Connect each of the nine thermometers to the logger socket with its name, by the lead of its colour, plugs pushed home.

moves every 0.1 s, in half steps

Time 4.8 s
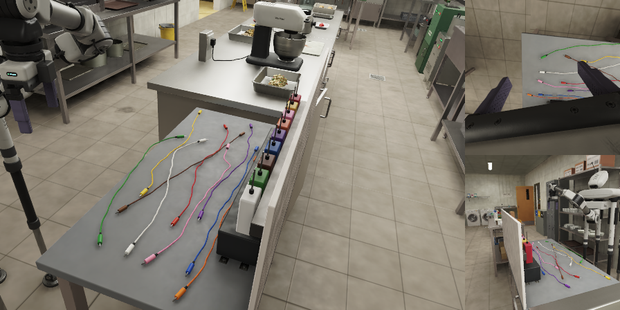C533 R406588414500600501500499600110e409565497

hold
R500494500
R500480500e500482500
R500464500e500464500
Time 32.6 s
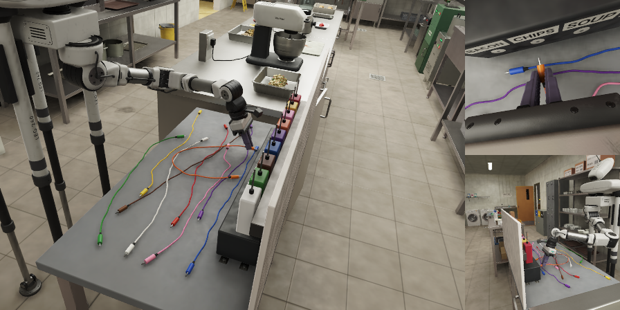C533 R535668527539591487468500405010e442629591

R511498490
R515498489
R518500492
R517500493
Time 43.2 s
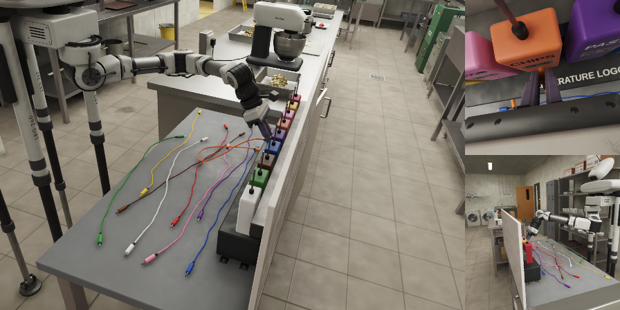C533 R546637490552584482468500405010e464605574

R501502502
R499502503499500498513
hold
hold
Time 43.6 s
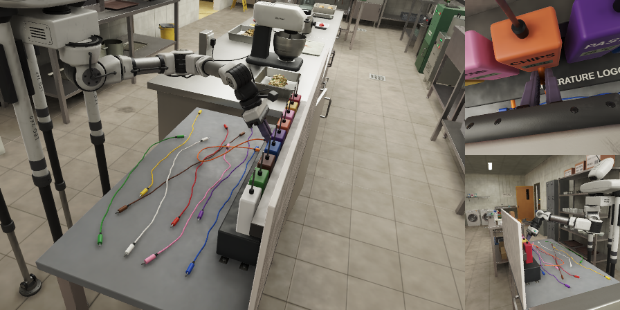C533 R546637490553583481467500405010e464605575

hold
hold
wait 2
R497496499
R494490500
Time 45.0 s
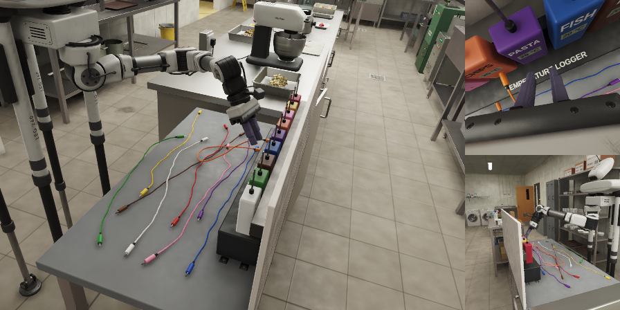C533 R531629471544585471445500417023e468601569

R455508412504540505500
R455512414504540505500
R455516414504540505500
R455518414504540505500
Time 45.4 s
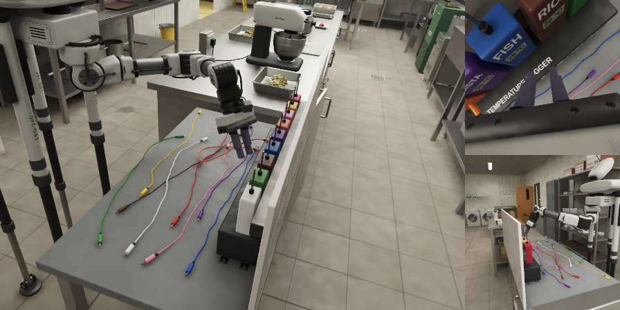C533 R522632454532587463424500435023e473601559

R457520413503540503500
R458524415503540503500
R458528417505540503500e520518437
R458530417505540503500e519518429
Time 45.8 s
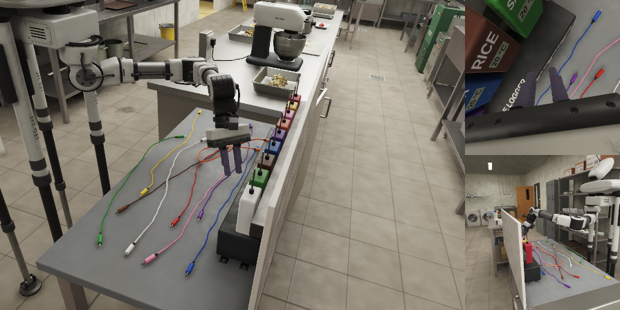C533 R513636437519589459409500459023e478603547

R458532417505540503500e516514427
R459536419505540503500e513514429
R460538421504540501500e510518425
R460540422506540500500
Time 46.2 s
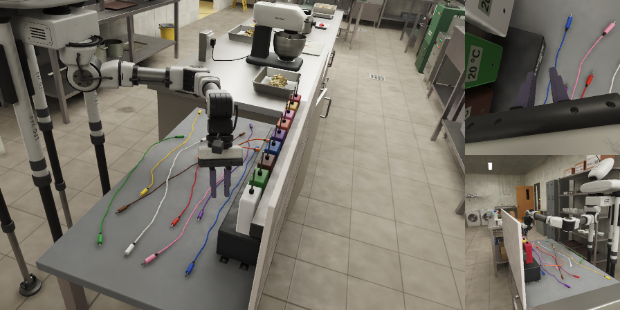C533 R504643420506591458401500486023e480606532

R463548424506538500500
R464552428506538500500
R465558431504540501500
R468562439504538501500
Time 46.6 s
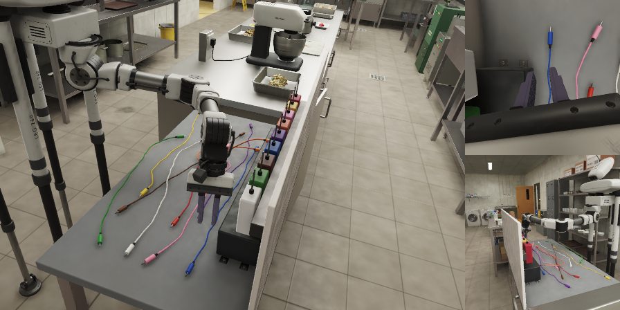C533 R497653405495593462401500513023e480610516

R476566453504530499500
R483562468504522499500
R493548483502512499500
R496530493
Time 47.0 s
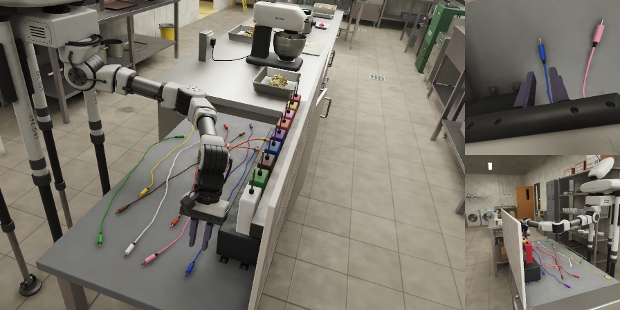C533 R493666398489594466404499530023e479615506

R500514500
hold
hold
hold
R495504485500502500500
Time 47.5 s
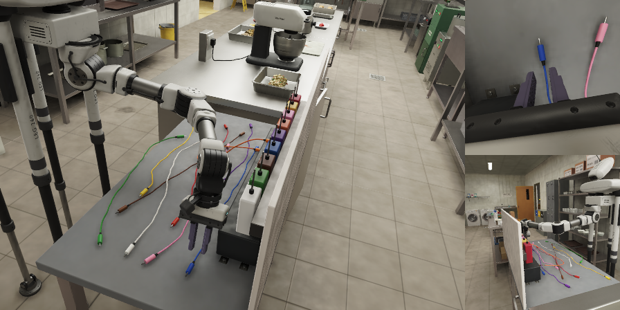C533 R493667398489593466404500530023e478616507

R488510470500504500500
R485518465500504500500
R488520470500504500500
R491524480
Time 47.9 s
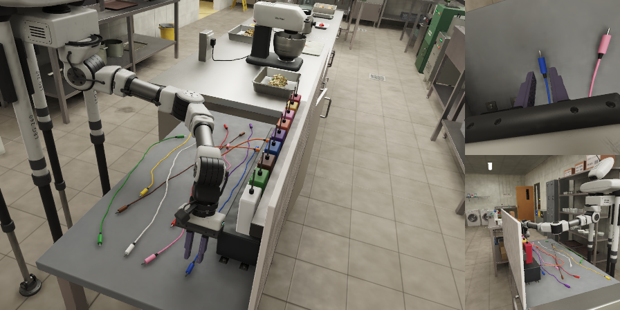C533 R490670392488593466405499532023e477617501

R496524487
R498522492
R498516494
hold
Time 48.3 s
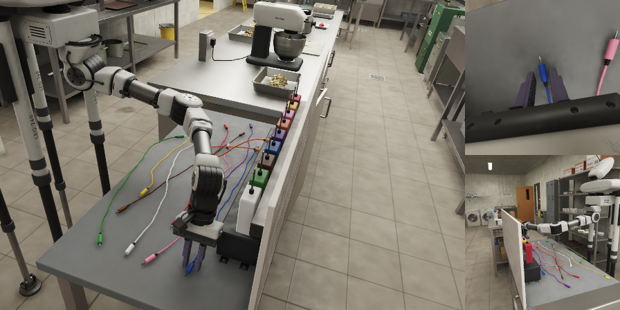C533 R490675390488593467405499533023e476619498

hold
R500500500
R500500500499500498477
hold
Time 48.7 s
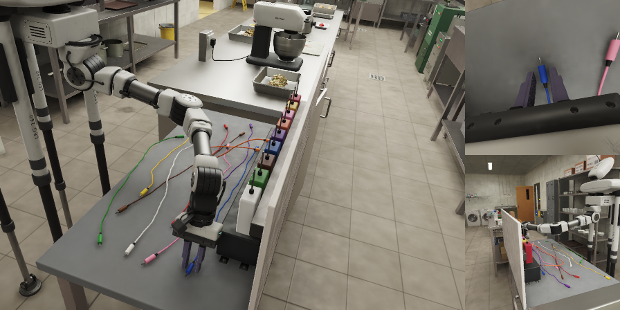C533 R490675390489593466405500533023e476619498

R500500500500500500500
hold
hold
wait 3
R500490500
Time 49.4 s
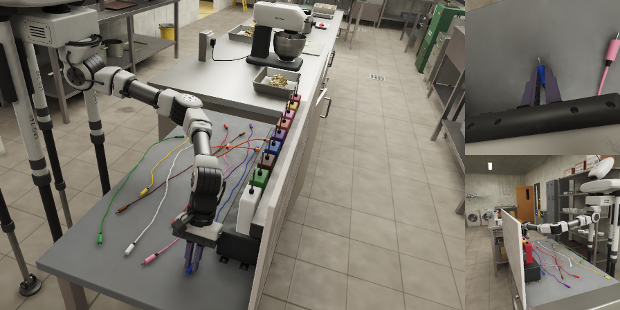C533 R490675390488593466405500533010e476619498

R498476501
R491450497
R479430494
R466412492
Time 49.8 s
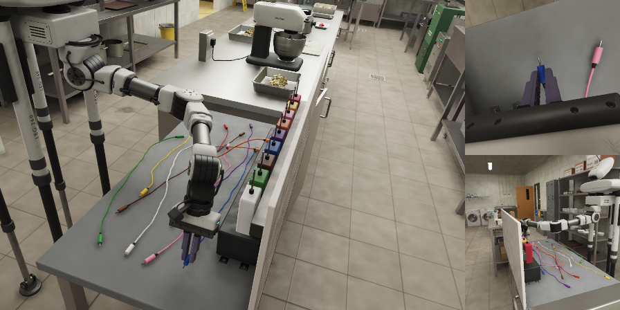C533 R487664389488593466405500532010e477614499

R453404490
R443400487e501456491
R436402485e498458488
R434404484
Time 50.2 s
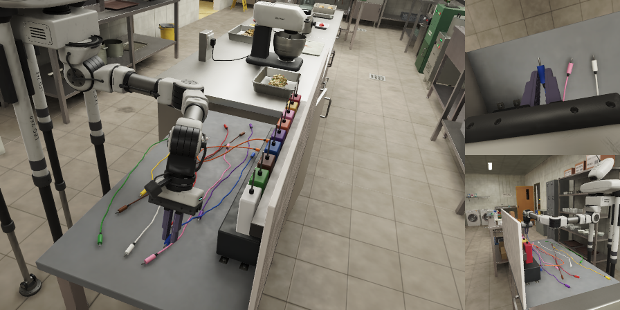C533 R475645387488593466405500533010e477606497

R433404482500500500500
R431408482
R429406483
R430408485
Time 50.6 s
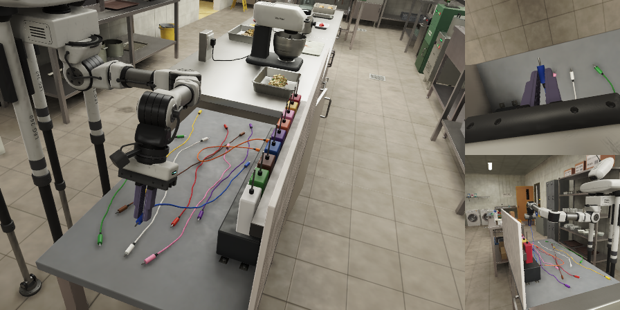C533 R461626384488593466405500533010e476595492

R429408483
R429410483
R429412483
R434418485
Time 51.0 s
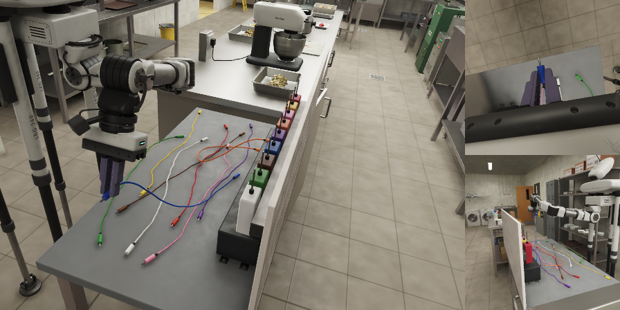C533 R447608381488593466405500533010e471584486

R443430487
R459450490
R475468493
hold
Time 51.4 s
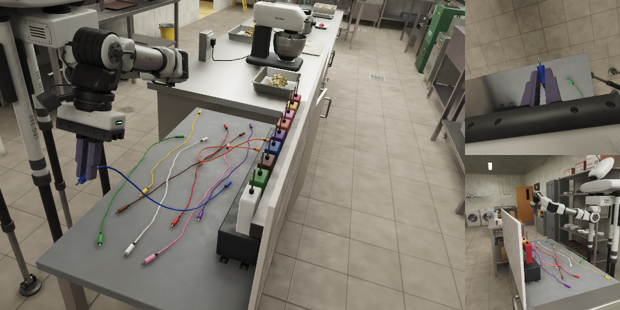C533 R440599379488594467406500533010e467577481

R497496499
hold
hold
hold
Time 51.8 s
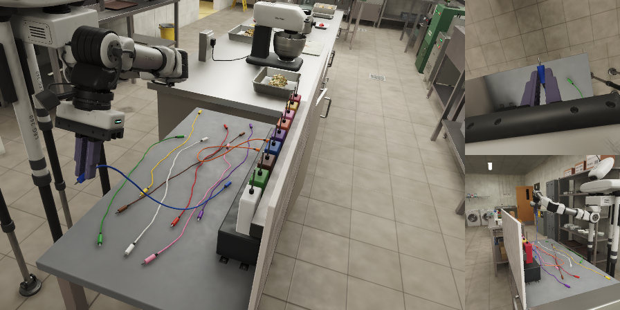C533 R439598379488593466405500533010e467577481

hold
hold
hold
hold
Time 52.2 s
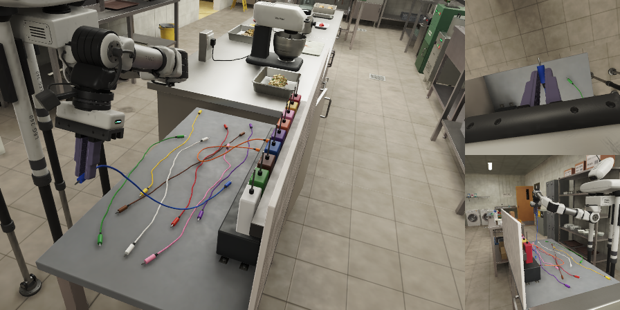C533 R439598379488593466406500533010e467577481

hold
R491494511
R479484526
R464472552
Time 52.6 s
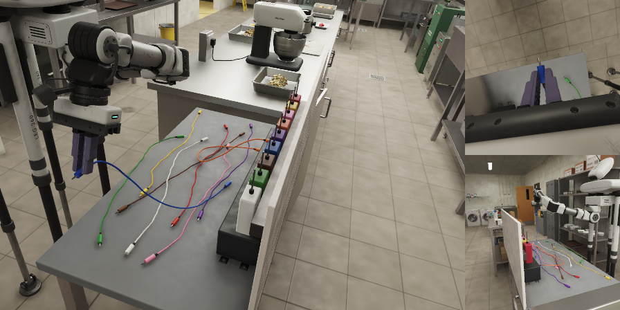C533 R437596382488593466405500533010e467576482

R453464574e514486544
R448462592500498500500e518486555
R451464602500494500500
R457470608501486502500
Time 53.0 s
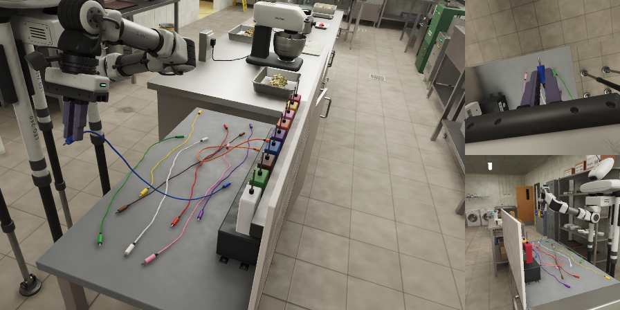C533 R427589401490593465405501530010e471573493

R465478612501478502500
R477488612501470502500
R490496612502466499500
R507510611502466499500
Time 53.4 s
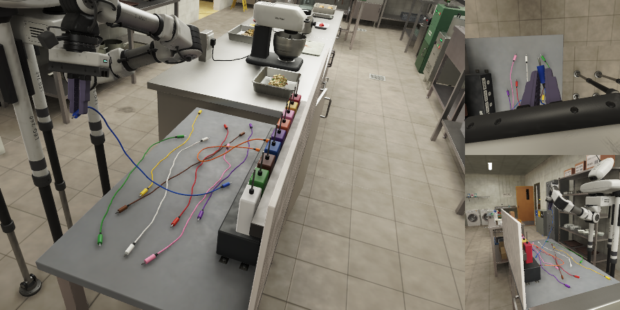C533 R423587420495593464401500513010e474569510

R522524606502466499500e511512599
R538538599501464502500e512530603
R549548593501462502500
R557556587503462501500
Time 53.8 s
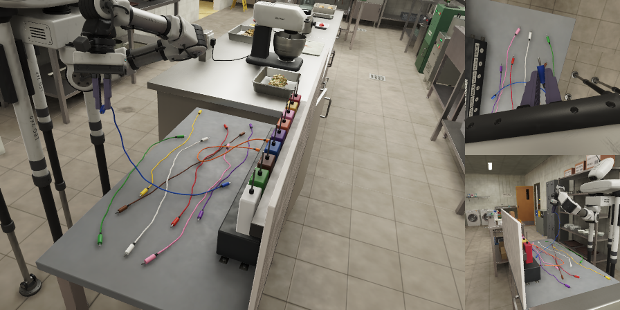C533 R431595443505593464401500485010e475573531

R564562580502464499500
R568566573502464499500
R571570565500462500500
R572570561500462500500e481556586
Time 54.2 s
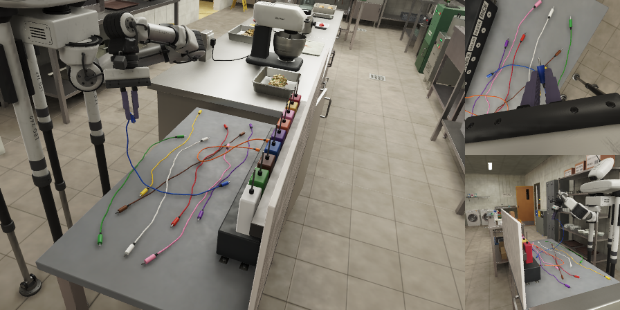C533 R445609457514593467408499460010e473582552

R575572556500464500500
R576572553502464499500
R577574551502464499500
R581574548502464499500
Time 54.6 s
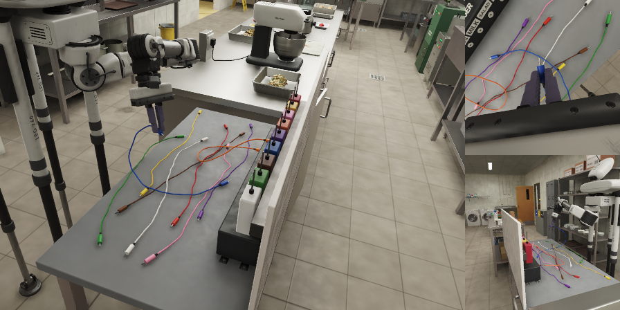C533 R461624467521594472421500439010e468593567

R581574543500464500500
R582574541499462498500
R582572541499462498500
R584572538501464497500
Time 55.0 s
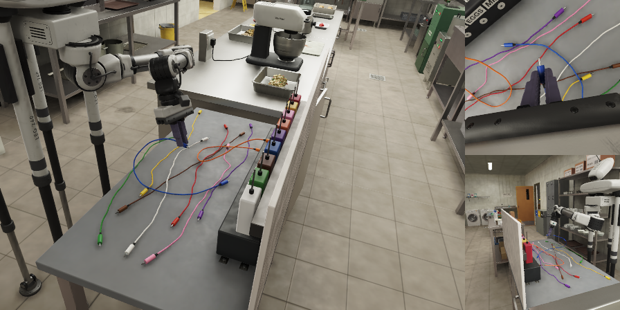C533 R477638475528593478439499420010e463601576

R585572536500464500500
R588572532500464500500
R590570530500466500500
R593568529501470497500
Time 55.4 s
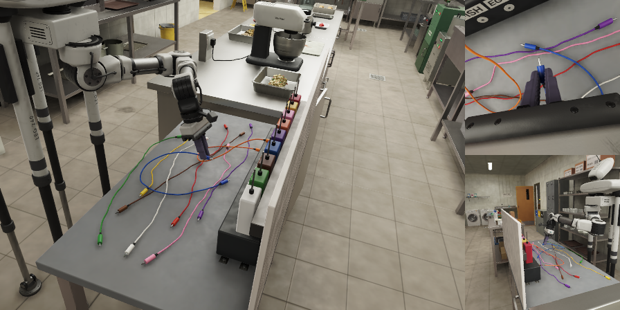C533 R495653481532594486460500408010e461608579

R593568529501478497500
R591560529499488498500
R586550533
R579536542
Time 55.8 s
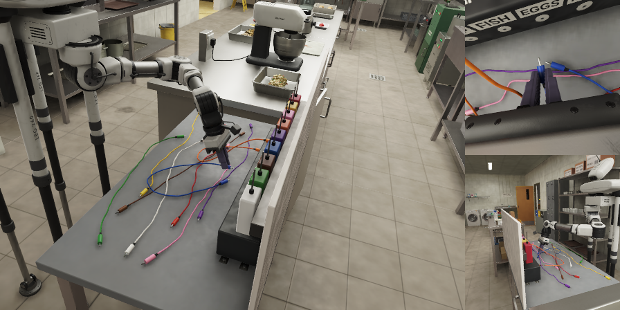C533 R513665488534593488467500405010e460613579

R567524550500500500500e485518513
R548514543
R531506530
R514502512
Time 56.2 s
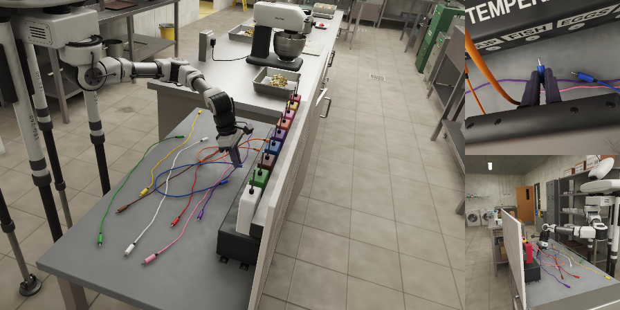C533 R522667495533593488468500405010e457616581

R504500505
hold
hold
hold
R507502496
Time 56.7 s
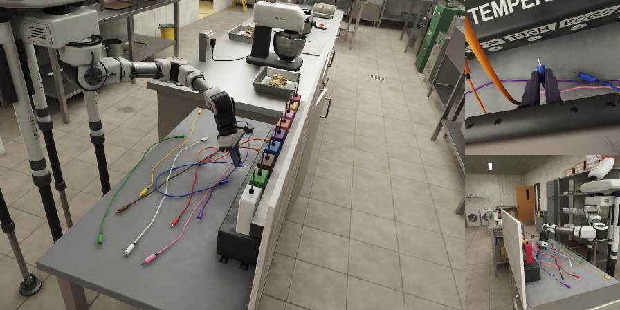C533 R522667496534593488468500405010e457616582

R517502493500502500500
R522502491
R523500493
R521498493
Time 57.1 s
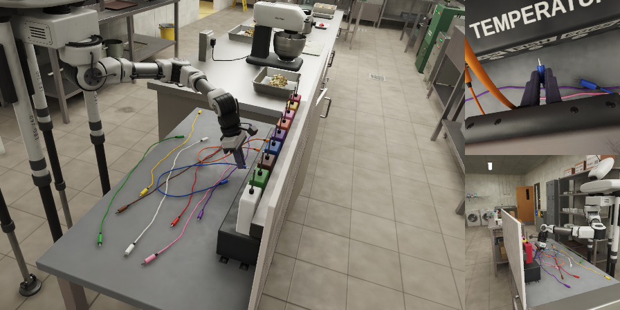C533 R526668494533593488467500406010e459616579

R519498494
R515500495
R511500496
R510500497
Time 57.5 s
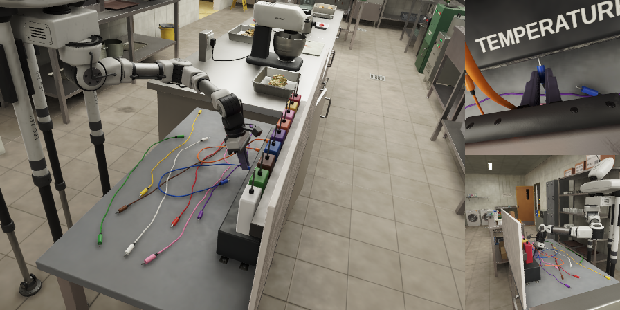C533 R529668493534593488467500406010e461616577

R510500497
hold
hold
hold
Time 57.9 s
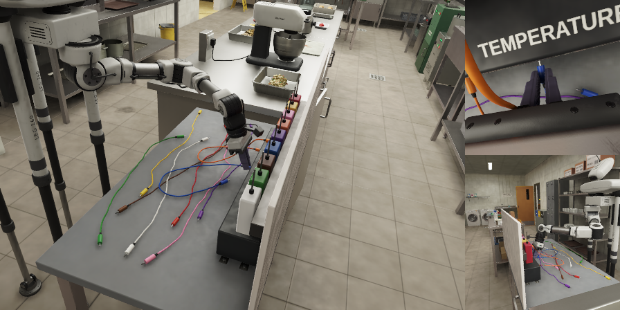C533 R530667493534593488467500406010e461615577

R508502498
R513502496
R517502494
R517502494
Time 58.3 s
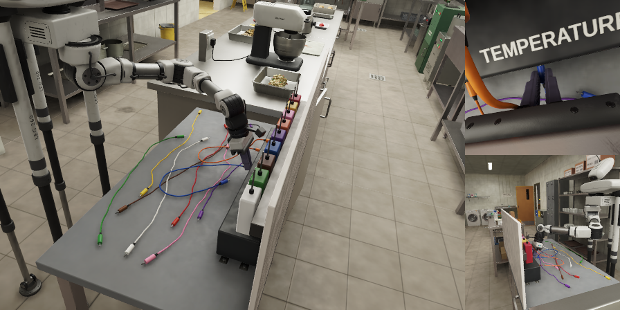C533 R532667492533594488467500406010e462615576

R515502495
hold
hold
R506502498
R502502499
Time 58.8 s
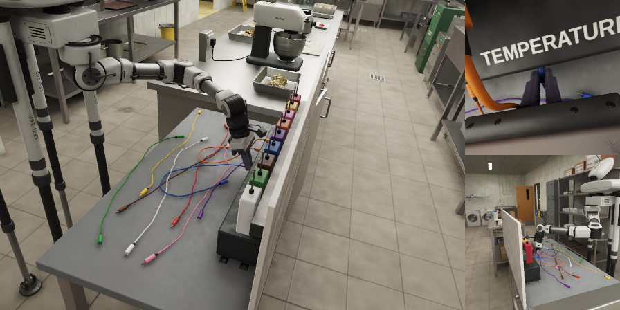C533 R532667492533594488467500406010e463615575

R500502500
R500502500499502498513
hold
R500502500500500500500
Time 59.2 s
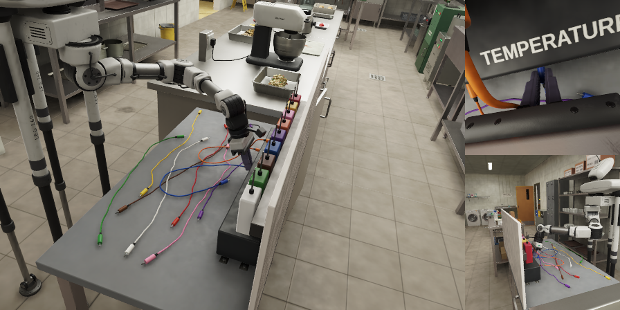C533 R532667492534593488466500406010e462615575

hold
hold
hold
R498498501
R496494501
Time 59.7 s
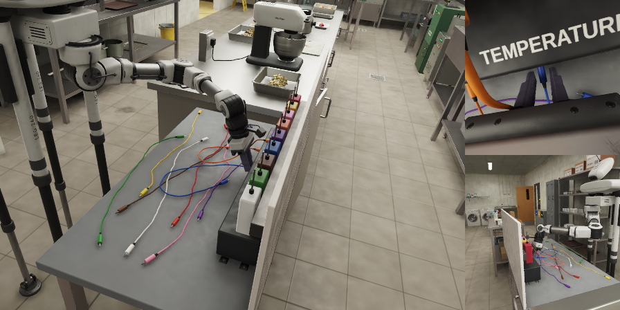C533 R532667492534593488467500406023e462615575

R494486502500498500500
R489478499499492498500
R484472497499482496500
R476470491498472494500
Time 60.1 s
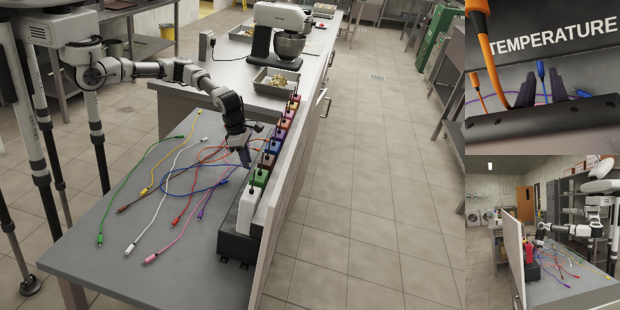C533 R529663492536593490475500403023e462614576

R468472487499466492500
R464478480499462492500
R463484476499460490500
R462490472499458490500
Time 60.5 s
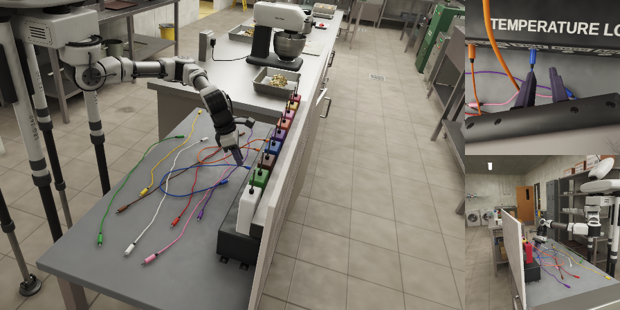C533 R522659488543590500501500400023e464612574

R459494471501458491500
R461496471501458491500
R461498471503458491500
R461500471503458491500e533476441
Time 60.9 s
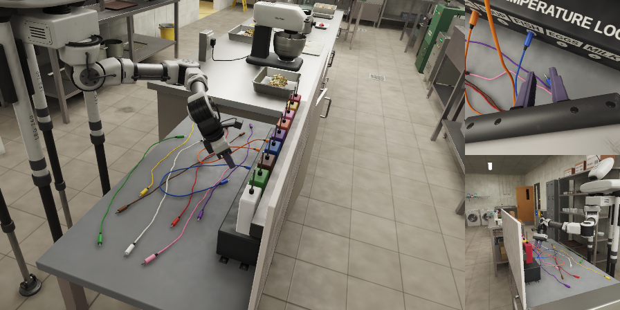C533 R514658482546587514530500404023e470612565

R460502469504460492500e534452436
R463504470504460492500e533436433
R465510471504460492500e529442426
R472518478504464492500e522454432
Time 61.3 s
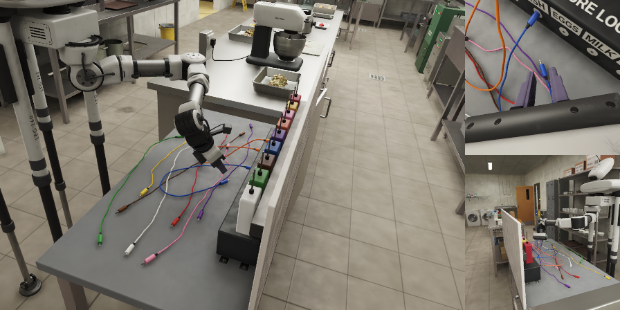C533 R506660476545584530555500416023e476601551

R480520483503470495500e515464443
R489522491501480497500e509480463
R495520497501488497500e505490477
R498514501e502494493
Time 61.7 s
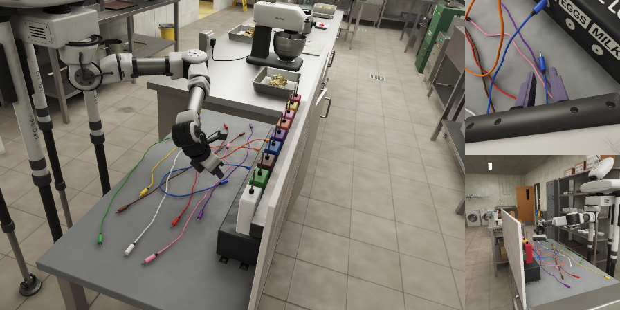C533 R504664475543583537565500424023e478596543

Re500496500
hold
hold
hold
R511510507501502502495e498484501
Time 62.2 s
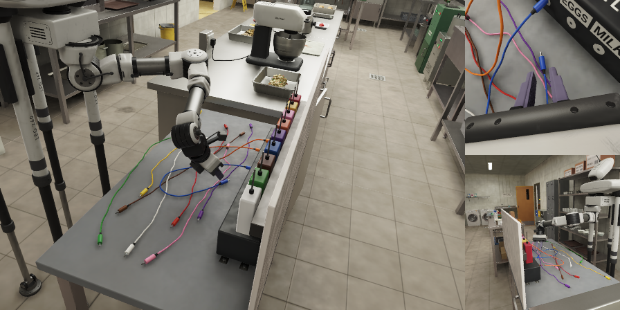C533 R504664475543583536565500424023e478596543

R519520515e497474503
R523528520500502500500e496480508
R521532519e498504513
R518534515500502500500e499514511
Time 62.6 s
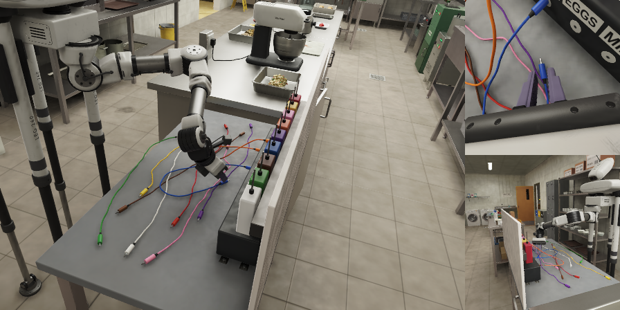C533 R509670479543583536564500423018e478593544

R512530511500502500500
R506524504
R503514501
R500508500
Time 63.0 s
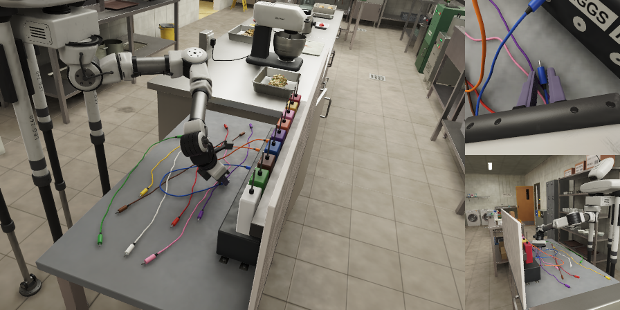C533 R510674480543583536564500423018e478595544

hold
hold
R500500500500500500482
hold
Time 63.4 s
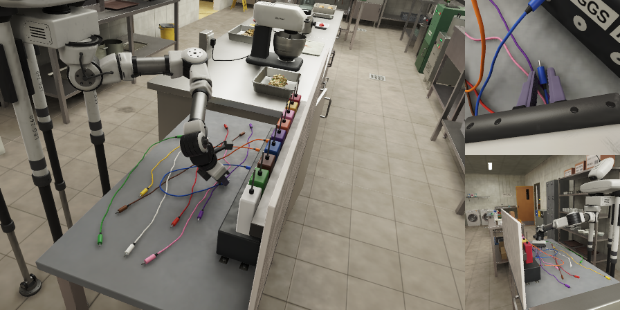C533 R510674480543583536564500423018e478596544

hold
hold
hold
hold
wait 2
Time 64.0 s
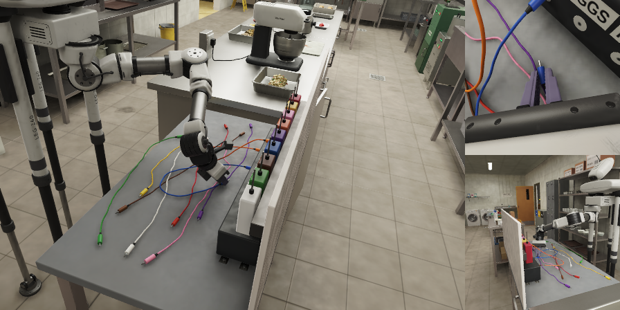C533 R510674480543583536564500423011e478596544

R502490499
R502478499500502500500
R503462497500512500500
R504452492500522500500
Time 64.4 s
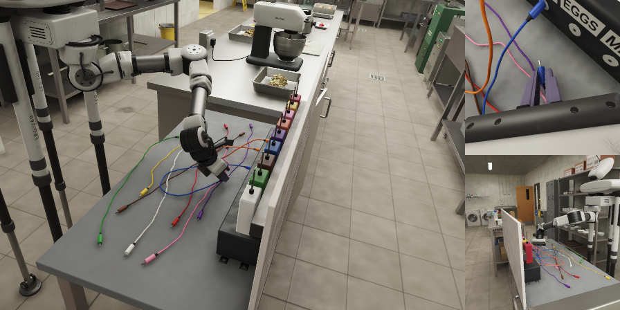C533 R510671479544583535561500421011e477593545

R508446485500532500500
R511446482500536500500
R513446477500538500500
R513448475500538500500
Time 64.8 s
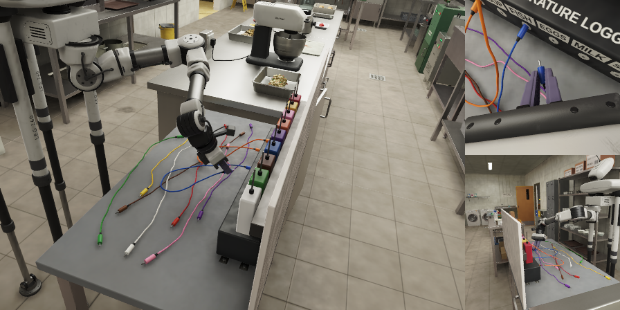C533 R512658475552583521538500407011e475585549

R515448470500538500500
R517450467500538500500
R519452467500538500500
R519454467498540501500
